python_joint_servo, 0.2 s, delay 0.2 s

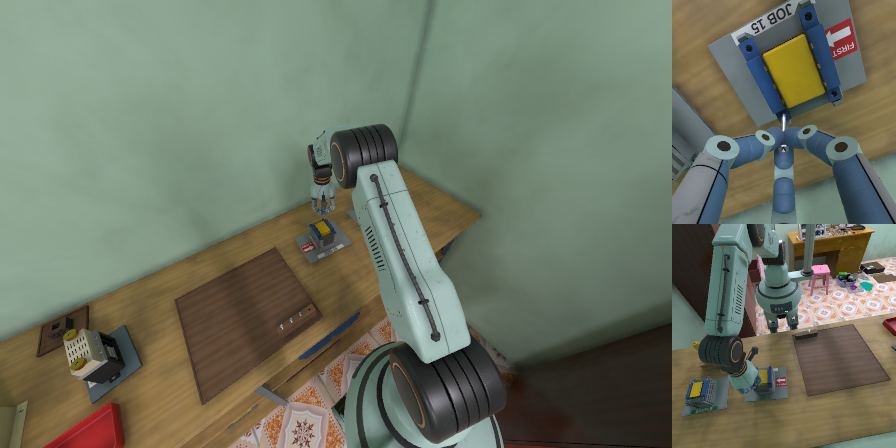R joints 16 50 70 2 56 -48, 600 -176 136, 0 0 -100, 86 51 0, 0, tips 0 -8 146, 7 3 145, -7 4 146. Torso joints 316. Base. Camera 34 164 768, 55 -39 -73, -58 -82 0
arm.servo_j([0.284, 0.875, 1.220, 0.029, 0.970, -0.839])
arm.gripper.move(0.000)
arm.move_thumb(0.000, -0.008, 0.146)
arm.move_index(0.007, 0.003, 0.145)
arm.move_middle(-0.007, 0.004, 0.146)
torso.move(0.316)
base.move(0.000, 0.000, 0.000)

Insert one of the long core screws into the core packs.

arm.servo_j([0.285, 0.888, 1.224, 0.029, 0.954, -0.841])
arm.move_thumb(0.000, -0.002, 0.143)
arm.move_index(0.000, 0.000, 0.142)
arm.move_middle(0.001, -0.001, 0.142)
